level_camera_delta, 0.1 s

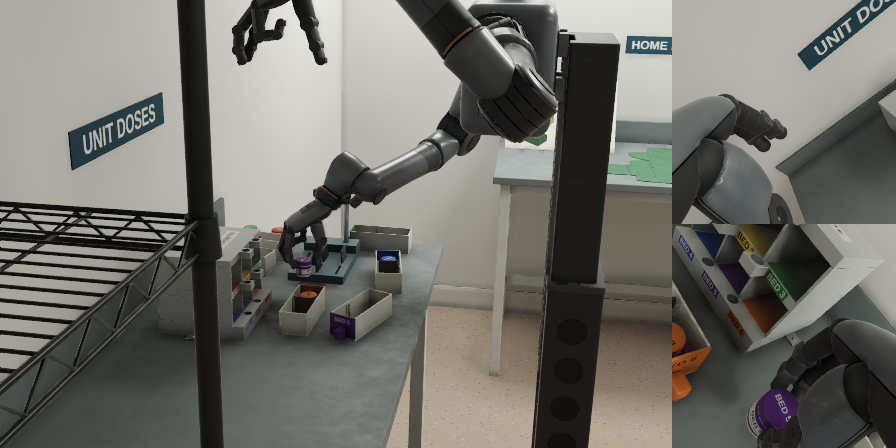R -72 698 1854, -1 100 1, -97 -1 -24, 30, tips 17 22 123, 26 69 125, 6 67 124, -13 40 60. L -82 183 1368, 0 100 0, 98 0 -21, 96, tips 17 13 122, 29 -106 123, 6 -107 125, -13 -40 67. Base. Camera 771, 0 31 95, 100 0 0

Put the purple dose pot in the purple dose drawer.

R517476469500483500485t501508499i500496499m500498499r500501498 L500500500t500500500r500500500
